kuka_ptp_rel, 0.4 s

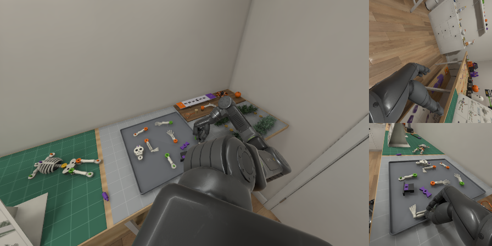R joints -42 35 71 94 99 -98 -41, 111 -543 28, -7 45 -89, 99 15 0, 0, tips 16 36 125, 17 51 125, 7 44 74, -10 40 66, -21 39 60. L joints -18 33 38 110 21 -44 137, 403 609 102, 100 0 -6, 3 -82 57, 96, tips 15 12 123, 21 -106 124, 4 -106 125, -13 -107 122, -28 -104 102. Torso joints 317. Base. Head -69 41. Camera 28 -78 554, 25 -70 -66, -93 -36 2

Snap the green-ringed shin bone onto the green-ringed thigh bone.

R: PTP_REL {A1 0.82, A2 -0.96, A3 -1.70, A4 4.01, A5 -0.77, A6 1.57, A7 3.18}
R: GRIP(0.4)
R: SET_thumb({thumb_x 0.0, thumb_y 1.3, thumb_z 0.1})
R: SET_middle({middle_x 0.0, middle_y -0.3, middle_z -3.7})
R: SET_ring({ring_x 0.0, ring_y 0.0, ring_z -2.8})
R: SET_little({little_x -0.4, little_y 0.4, little_z -2.0})
